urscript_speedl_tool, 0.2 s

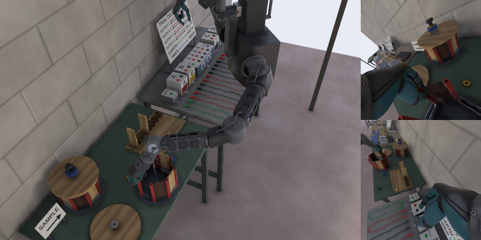R -25 937 1735, 44 88 -17, -88 38 -29, 13, tips 15 27 125, 15 66 126, 6 43 74, -10 40 66. L -277 1285 892, 0 100 1, 84 0 54, 6, tips 17 -39 122, 22 -60 123, 3 -60 122, -10 -40 66. Base. Camera 1434, -4 71 70, 100 6 0

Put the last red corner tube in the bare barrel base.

speedl(in_tool([0.000, 0.000, 0.000, 0.00, 0.00, 0.00]), a=5) # right
rq_move(221) # right
set_thumb([0.000, 0.000, 0.000]) # right
set_index([0.000, 0.000, 0.000]) # right
set_middle([0.000, 0.000, 0.000]) # right
set_ring([0.000, 0.000, 0.000]) # right
speedl(in_tool([0.001, 0.000, -0.037, 0.00, 0.00, 0.00]), a=5) # left
rq_move(240) # left
set_thumb([-0.003, 0.037, 0.013]) # left
set_index([0.002, -0.020, 0.007]) # left
set_middle([-0.004, -0.018, 0.007]) # left
set_ring([0.000, 0.000, 0.000]) # left
set_base([0.000, 0.000, 0.00])
